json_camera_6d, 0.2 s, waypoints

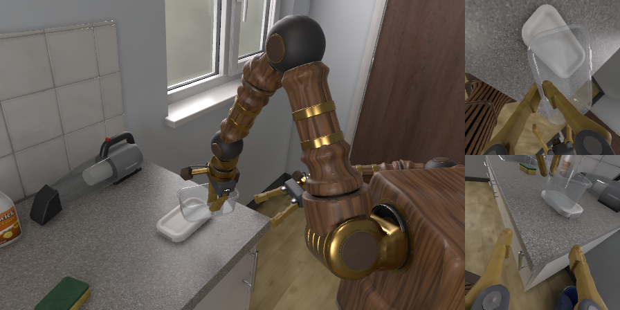R 98 160 1055, -88 47 -10, -34 -47 81, 100. L -48 128 949, -17 72 67, -39 -67 63, 2. Camera 677, 6 -87 -48
{"right": {"position": [0.098, 0.160, 1.055], "rotation": [-0.330, -0.750, -0.573, -0.344, -0.470, 0.813], "gripper": 0.100}, "left": {"position": [-0.048, 0.128, 0.949], "rotation": [-0.903, 0.154, -0.401, -0.392, -0.674, 0.626], "gripper": 0.002}}

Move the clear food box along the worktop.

{"right": {"position": [0.094, 0.169, 1.058], "rotation": [-0.332, -0.748, -0.574, -0.341, -0.473, 0.813], "gripper": 0.100}, "left": {"position": [0.013, 0.131, 0.955], "rotation": [-0.937, 0.119, -0.328, -0.317, -0.680, 0.661], "gripper": 0.000}}
